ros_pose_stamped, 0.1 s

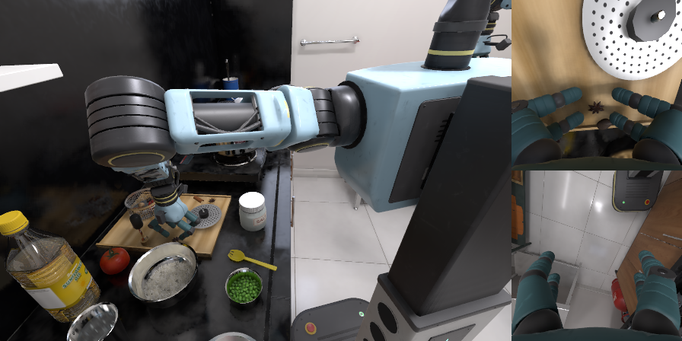R 331 -401 337, 0 0 -100, 0 100 0, 112, tips 19 -66 131, 19 66 131, -19 66 131, -19 -66 131. L 227 547 14, 0 -1 -100, -46 -89 1, 33, tips 19 25 109, 19 -25 110, -19 -24 109, -19 25 109. Base. Camera -300 404 535, 83 -16 -54, -22 -97 -5
right_pose: {position: {x: 0.3314, y: -0.4015, z: 0.3371}, orientation: {x: 0.000, y: -1.000, z: 0.000, w: 0.001}}
right_gripper: {position: 0.1117}
right_thumb: {thumb_x: 0.0186, thumb_y: -0.0658, thumb_z: 0.1312}
right_index: {index_x: 0.0186, index_y: 0.0657, index_z: 0.1312}
right_middle: {middle_x: -0.0186, middle_y: 0.0657, middle_z: 0.1312}
right_ring: {ring_x: -0.0186, ring_y: -0.0657, ring_z: 0.1312}
left_pose: {position: {x: 0.2268, y: 0.5471, z: 0.0141}, orientation: {x: 0.972, y: -0.235, z: -0.001, w: 0.003}}
left_gripper: {position: 0.0332}
left_thumb: {thumb_x: 0.0186, thumb_y: 0.0246, thumb_z: 0.1093}
left_index: {index_x: 0.0186, index_y: -0.0248, index_z: 0.1096}
left_middle: {middle_x: -0.0186, middle_y: -0.0244, middle_z: 0.1092}
left_ring: {ring_x: -0.0186, ring_y: 0.0245, ring_z: 0.1092}
base: {forward: 0.0000, left: 0.0000, turn_left: 0.000}

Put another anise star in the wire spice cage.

right_pose: {position: {x: 0.3315, y: -0.4014, z: 0.3371}, orientation: {x: 0.000, y: -1.000, z: 0.000, w: 0.001}}
left_pose: {position: {x: 0.2300, y: 0.5466, z: 0.0035}, orientation: {x: 0.967, y: -0.253, z: 0.001, w: 0.000}}
left_gripper: {position: 0.0336}
left_thumb: {thumb_x: 0.0186, thumb_y: 0.0248, thumb_z: 0.1094}
left_index: {index_x: 0.0186, index_y: -0.0251, index_z: 0.1097}
left_middle: {middle_x: -0.0186, middle_y: -0.0246, middle_z: 0.1093}
base: {forward: -0.0001, left: 0.0001, turn_left: 0.000}
